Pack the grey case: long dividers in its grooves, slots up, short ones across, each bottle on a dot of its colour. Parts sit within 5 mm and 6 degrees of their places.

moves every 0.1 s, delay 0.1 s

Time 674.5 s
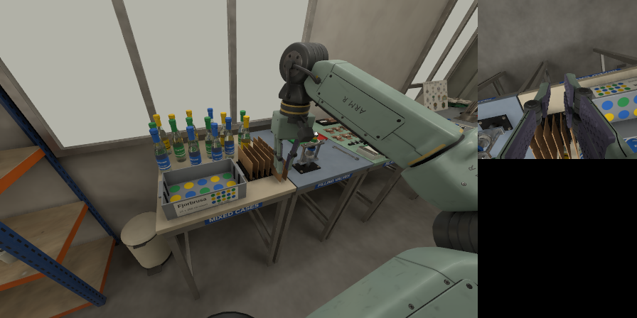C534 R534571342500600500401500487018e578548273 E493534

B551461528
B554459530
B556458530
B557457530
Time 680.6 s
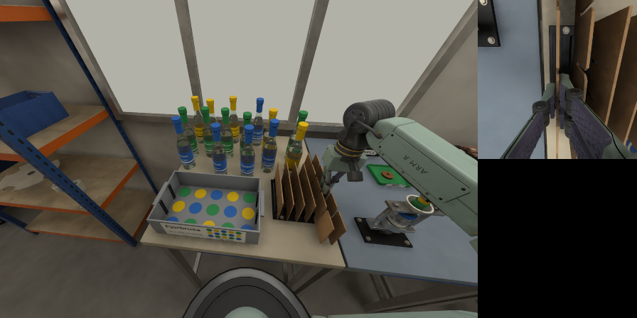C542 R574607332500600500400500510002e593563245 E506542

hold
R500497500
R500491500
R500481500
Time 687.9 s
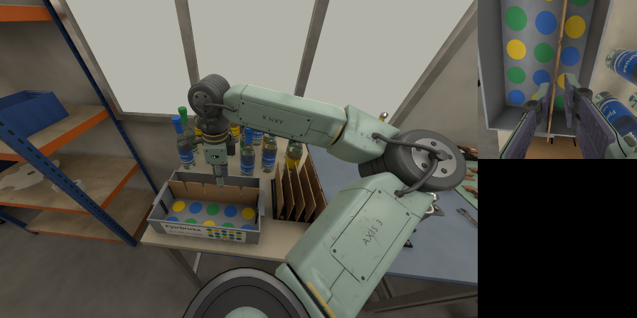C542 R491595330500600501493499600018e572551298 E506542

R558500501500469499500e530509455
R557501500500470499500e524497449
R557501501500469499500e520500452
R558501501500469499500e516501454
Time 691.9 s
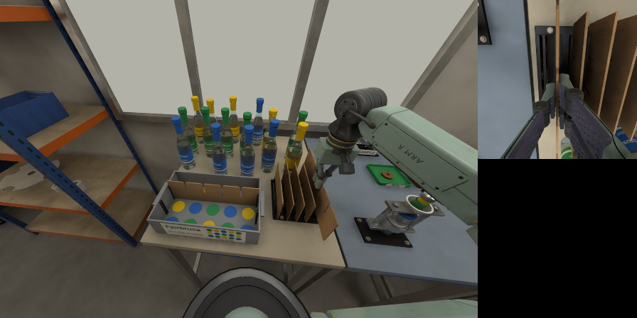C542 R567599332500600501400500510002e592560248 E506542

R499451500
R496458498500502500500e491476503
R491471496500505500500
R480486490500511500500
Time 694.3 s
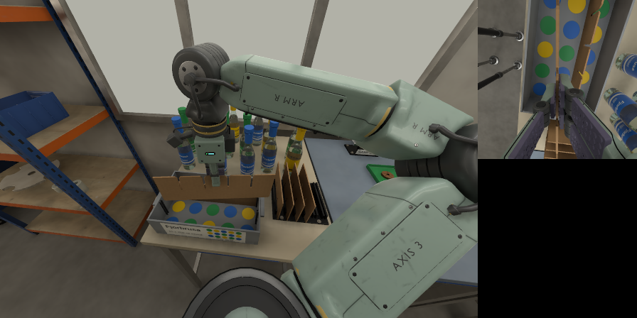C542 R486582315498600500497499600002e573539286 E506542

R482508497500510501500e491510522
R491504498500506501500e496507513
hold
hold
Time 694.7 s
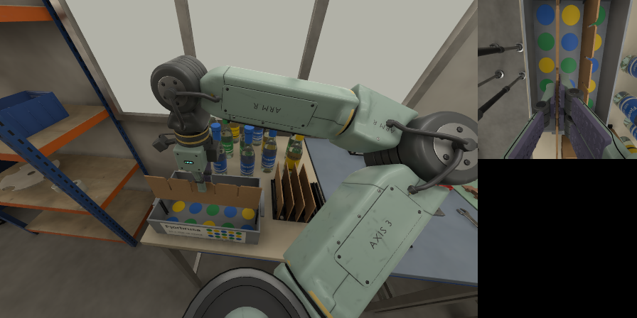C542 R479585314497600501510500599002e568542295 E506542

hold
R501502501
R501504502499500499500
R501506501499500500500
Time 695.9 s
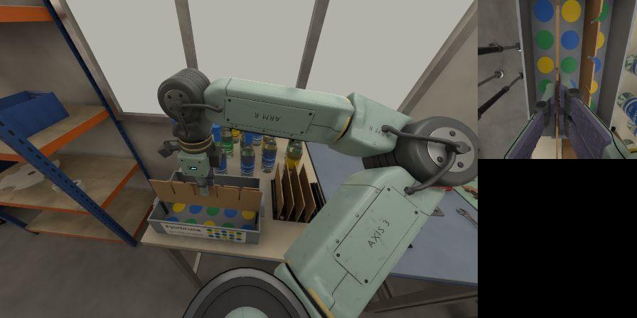C542 R480590315498600500510500599002e569544296 E506542

R499517500e496513513
R499525500500500498500e499511509
R500531500
R500530500
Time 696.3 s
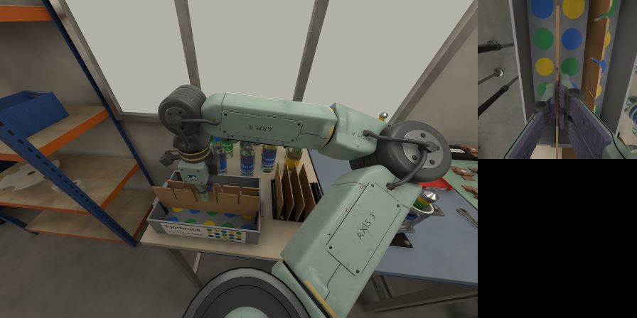C542 R480598315501600500510500599002e568549301 E506542

R500524500
R500517500
R500510500
R500505500
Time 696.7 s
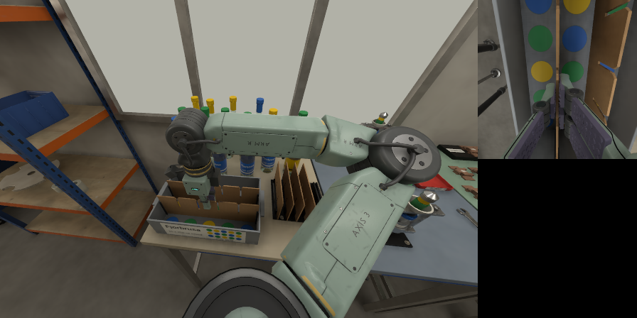C542 R480607315501600500510500599002e568552303 E506542

hold
hold
R500501500500500500512
hold
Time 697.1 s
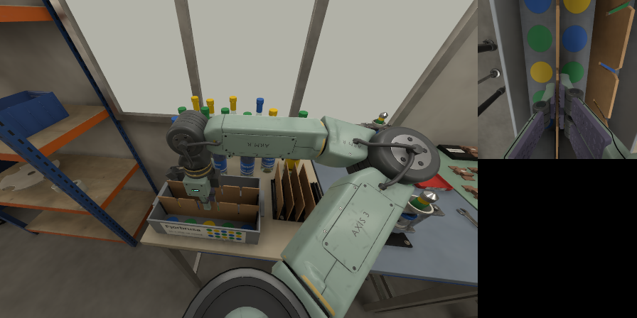C542 R480608315501600500510500599002e568553303 E506542

hold
hold
hold
hold
R500497500
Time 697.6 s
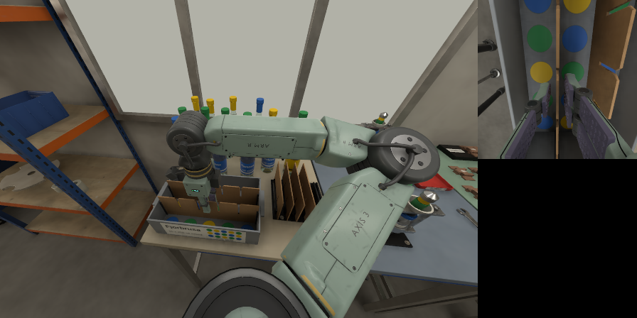C542 R480608315501600500510500599018e569553303 E506542

R500491500
R502482500
R504473502
R511472504500494500500
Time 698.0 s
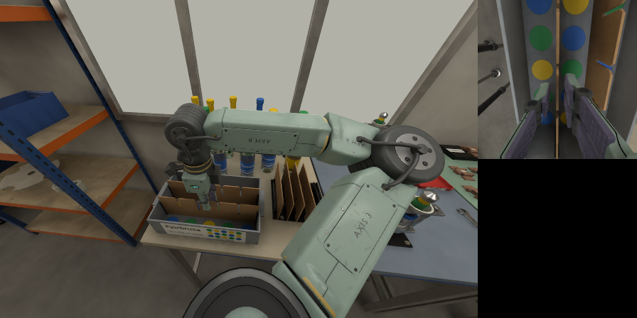C542 R480603315501600500510500599018e569551302 E506542

R519479507499483500500
R528489510499475500500
R534496513500471500500e521515480
R538500514500469500500e523500466
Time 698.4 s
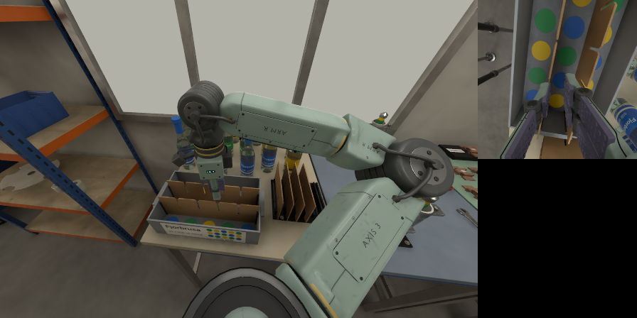C542 R489595318500600500485500599018e573555299 E506542

R539501513500469500500e521493461
R539501514500468500500e518497465
R539500515500468499500e516502470
R539500514500468499500e513502472
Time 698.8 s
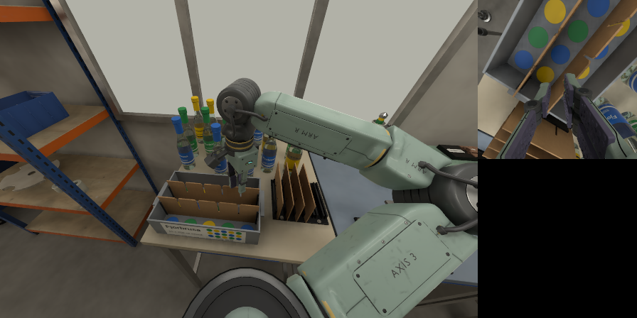C542 R505595324500600500444500583018e582556285 E506542

R539501514500469500500e511500472
R539501514500469500500e509500475
R539500514501468500500e507498476
R538500514501469500500e506498478
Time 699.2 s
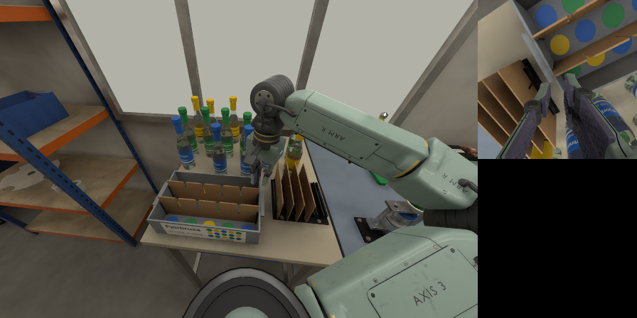C542 R521595330500600499414500550018e587556274 E506542

R536500513501471499500e504497482
R530501511500476499500e503500489
R521500507500483499500e501499493
R511500504500490500500e500498496
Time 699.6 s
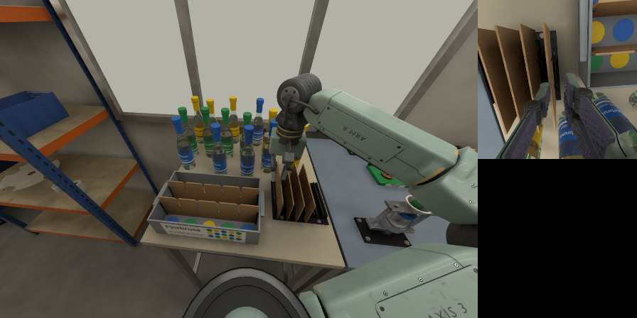C542 R535596335500600500401500515018e589556266 E506542

R504500501
hold
hold
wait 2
R499506500
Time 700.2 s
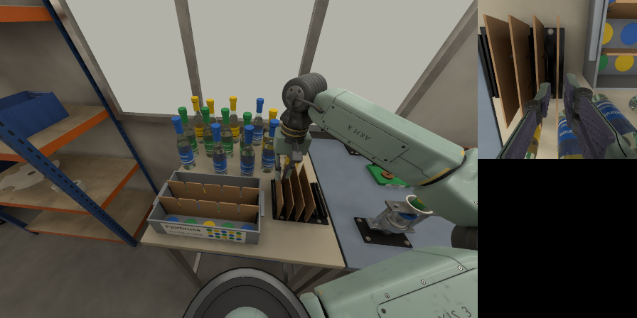C542 R537596336500600500400500509018e589556265 E506542

R499512500
R500520500
R500524499
R500523499
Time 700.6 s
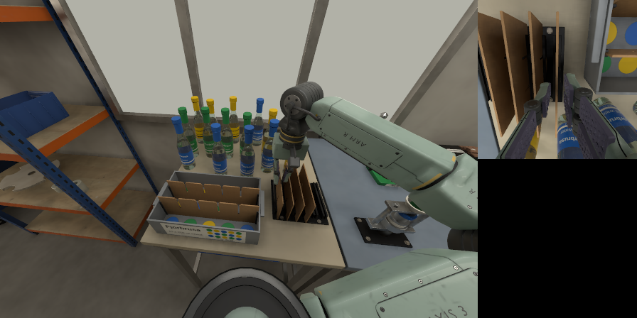C542 R537602336500600500400500509018e590558265 E506542

R500516500
R500508500
hold
hold
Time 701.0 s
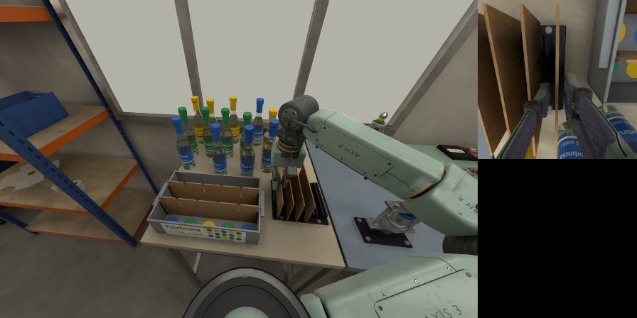C542 R536607335500600500400500509018e591562265 E506542

R500500500501500499482
hold
R500500500500500500500
hold
hold
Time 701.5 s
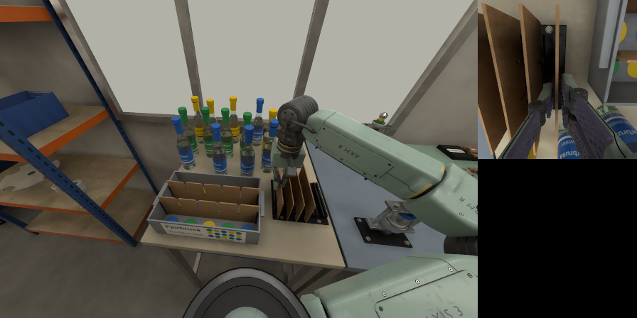C542 R537607335500600500400500510006e591561265 E506542

hold
hold
hold
R500499500
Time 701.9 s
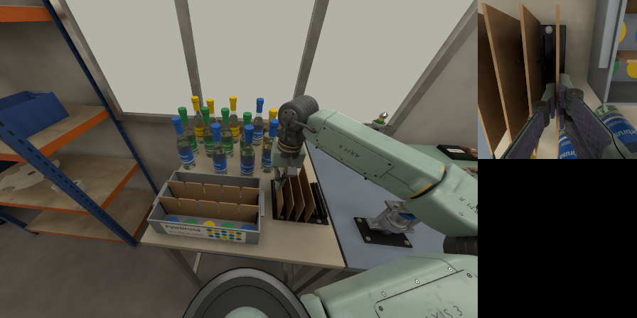C542 R537607335500600500400500509002e591561265 E506542

R500494500
R500486500
R500475500
R500464500
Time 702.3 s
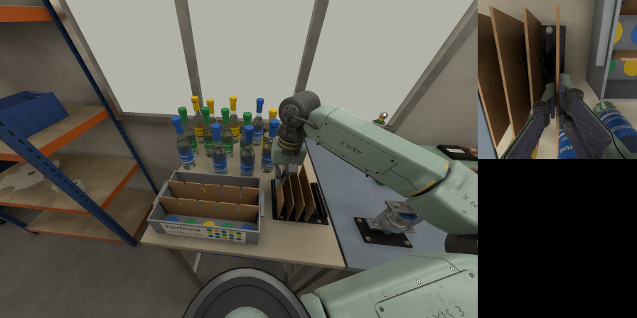C542 R536604335500600500400500509002e591560265 E506542

R500455500
R499451500e490473501
R497458499e490476502
R493469497
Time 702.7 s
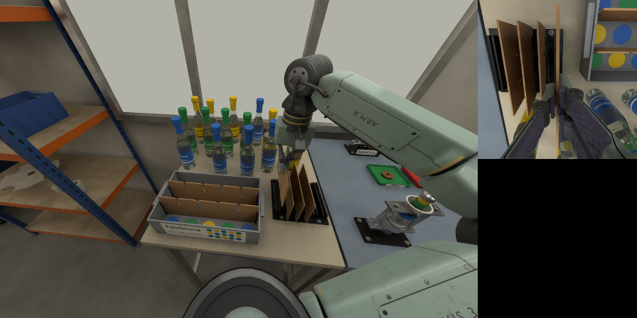C542 R536585335500600500400500509002e588552265 E506542

R482483492
R469494487499500500500
R456500483
R449501483498500500500e487482514
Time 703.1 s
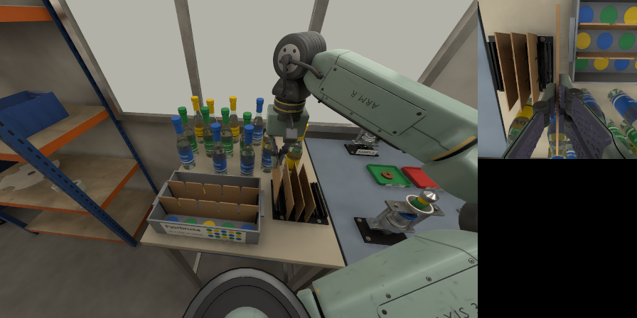C542 R527579331500600500400500510002e585546267 E506542

R446500486e484482521
R445500489498501501500e483492534
R444500494e480496542
R443501498e476501549
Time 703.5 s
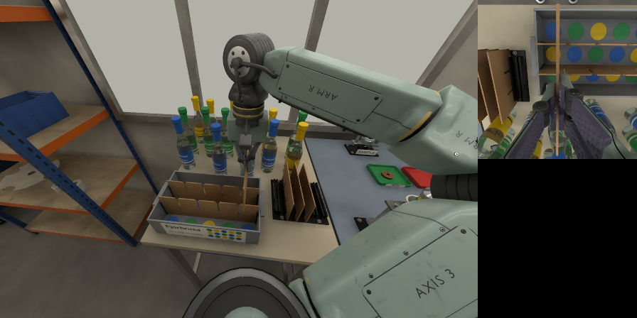C542 R505579326501600498401501510002e578540276 E506542

R444500501499500501500e471505553
R443500502e466504552
R443500503499500501500e461503549
R445501502499500501500e459502543
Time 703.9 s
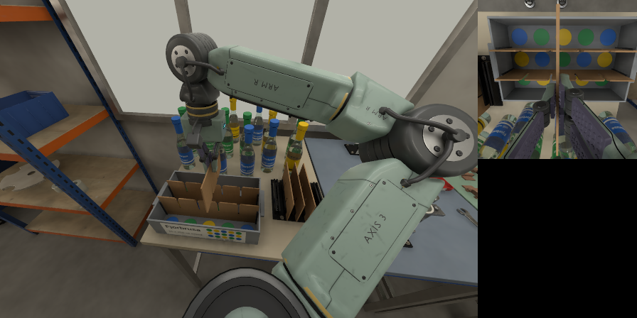C542 R481579326501600496401501510002e566540297 E506542

R447501501499500501500e459501537
R453502500499500501500e461507534
R465502499e471508525
R478503499
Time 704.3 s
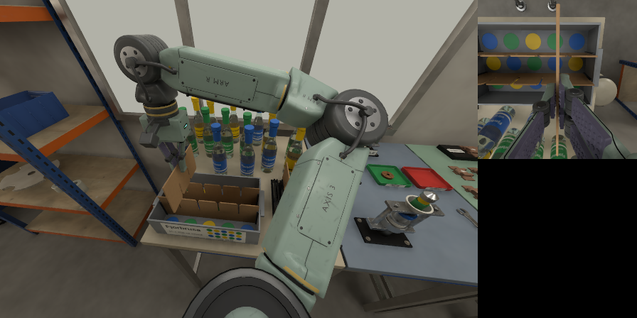C542 R461580326500600494400501510002e549541313 E506542

R491501500
hold
R500500500
hold
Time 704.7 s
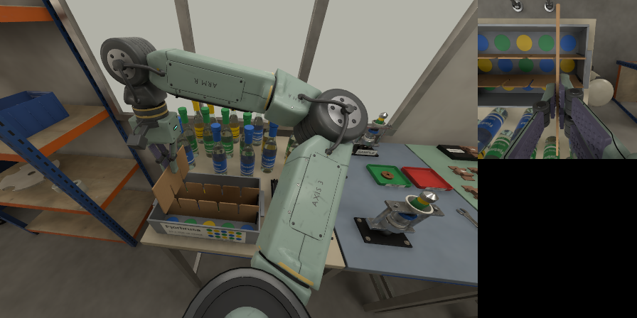C542 R457580325500600494401500510002e544542317 E506542

R500501500
R500505499
R501510499500500501500
R501513499
R501514500
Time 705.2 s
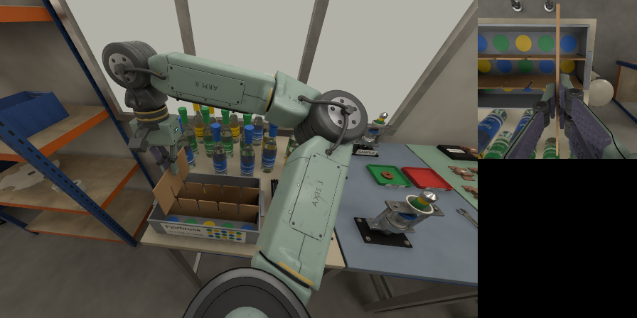C542 R457582325499600494401500510002e544543317 E506542

R500512500
R500510501499500500500
R500506503
R500504504500500500500
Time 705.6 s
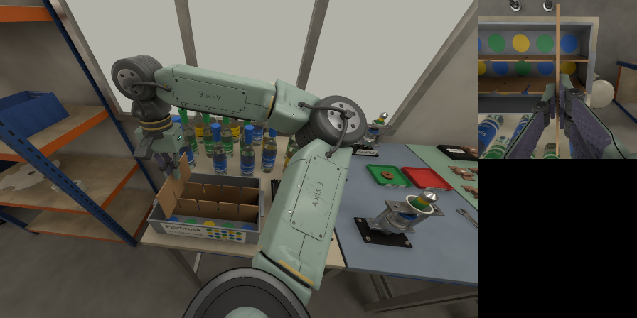C542 R457587325499600494401499510002e545546318 E506542

R500504502502500500500
R500505499504500500500
R500508498505500500500
R500512497504500500500
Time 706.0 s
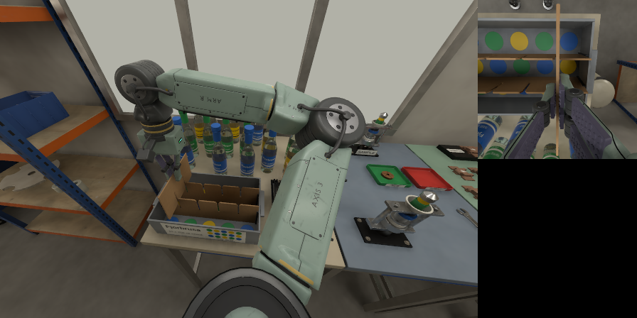C542 R457589326499600496401499510002e546546318 E506542

R500519497503500499500
R500524498
R500524499
R500522499
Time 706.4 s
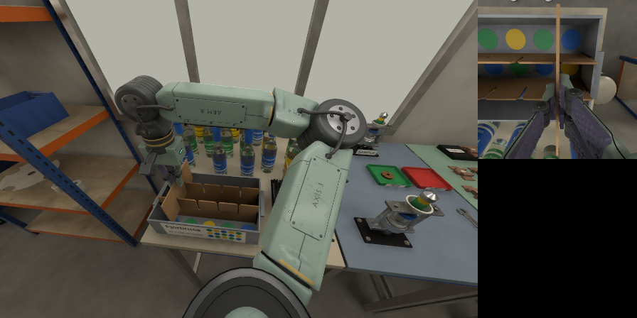C542 R457596325500600500400500510002e547547318 E506542

R500521499
R500520499
R500515500
R500510500
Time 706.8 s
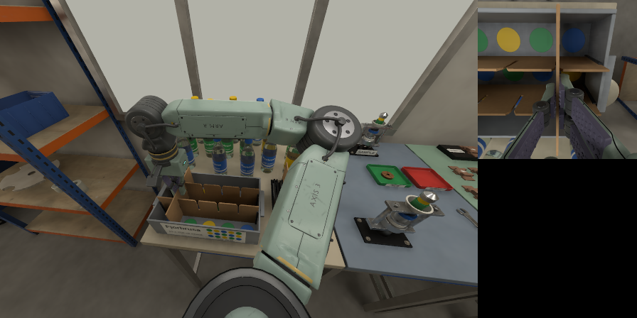C542 R457605324500600501400500510002e547551319 E506542

R500505500
hold
hold
R500500500
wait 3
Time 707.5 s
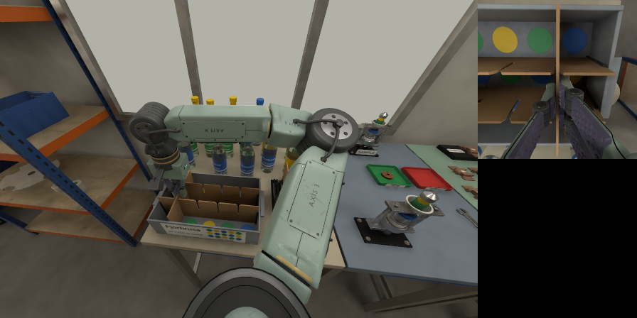C542 R457608324500600500400500510002e547552320 E506542

R500500500500500500512
hold
hold
hold
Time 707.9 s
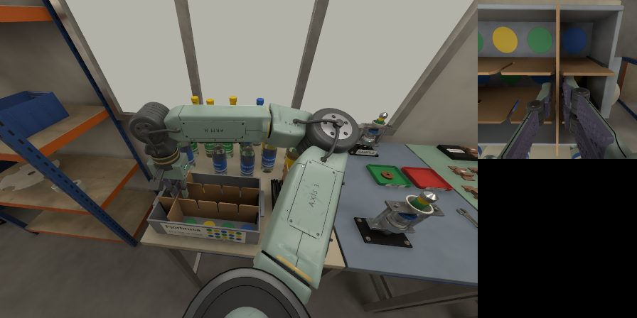C542 R457608324500600500400500510017e547552320 E506542

R500498500
R500493500
R501486500
R504476500
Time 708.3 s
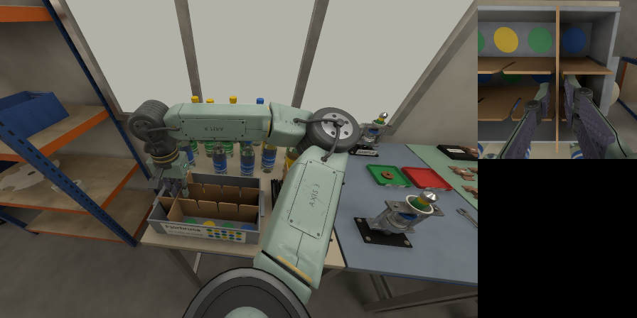C542 R457606324500600500400500510018e547552319 E506542

R512472501
R525476503
R537487504
R546495505
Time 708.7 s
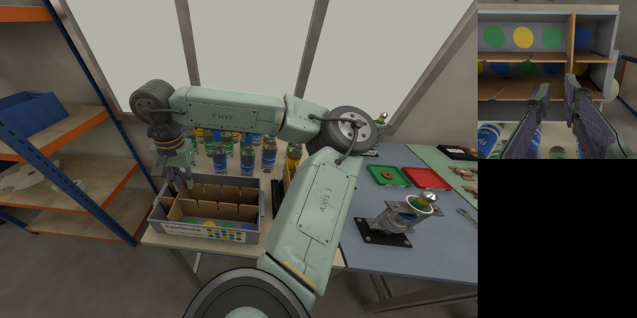C542 R464596325499600501400499510018e552549316 E506542

R551499505
R553500506
R552501506e536509464
R554501506e534499456
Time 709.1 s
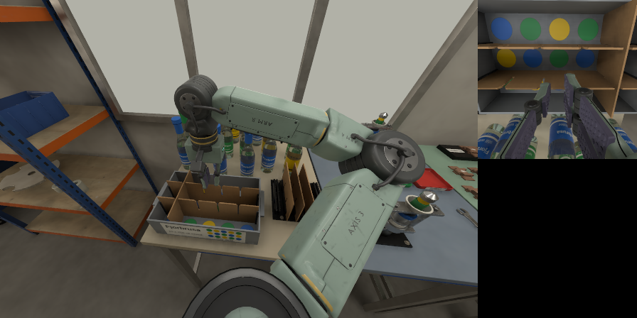C542 R485595328499600500400499510018e568556305 E506542

R553500505e530495453
R552500505e525494453
R553501506e522501457
R552501506e518503461
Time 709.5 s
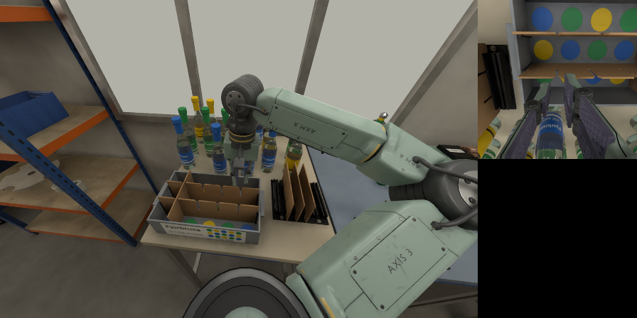C542 R507595330499600500400499510018e581555286 E506542

R554501506e515499459
R554500506500500499500e512500463
R551499505e507494466
R546500505e504493471
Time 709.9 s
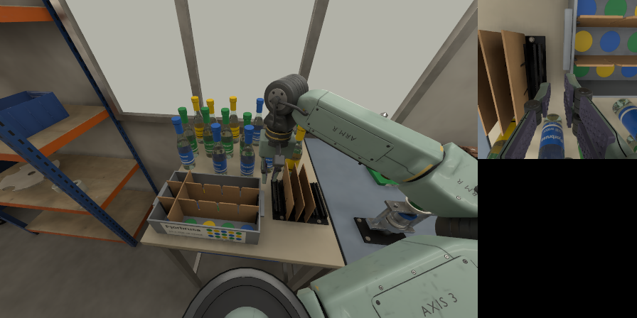C542 R529596333499600500400499510018e588556270 E506542

R540500504500500499500e503496478
R528501503
R516501502
hold
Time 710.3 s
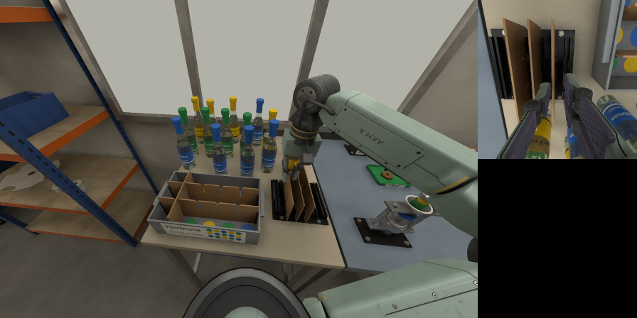C542 R543596334499600500400499509018e590556260 E506542

hold
hold
hold
R500505501
